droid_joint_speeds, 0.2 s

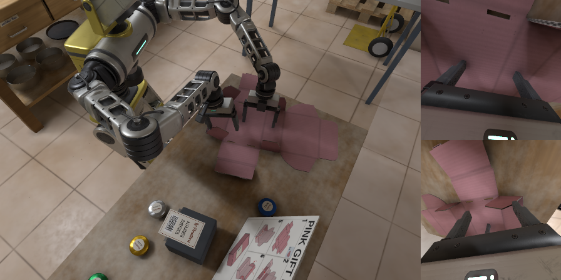R joints 104 34 -106 116 -97 76 -7, 420 -100 94, 25 0 -97, -97 0 -25, 91. L joints 96 10 -118 64 -60 58 -47, 537 16 17, 0 -26 -97, 100 -1 0, 105. Torso joints 382. Base. Camera 552 -660 846, -17 54 -82, 96 27 -2

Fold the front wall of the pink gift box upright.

[-0.03, -0.08, 0.06, -0.42, 0.11, -0.01, -0.35, 0.18, 0.00, 0.00, 0.00, -0.01, 0.00, 0.00, 0.00, 0.04, 0.000, 0.000, 0.000, 0.00]
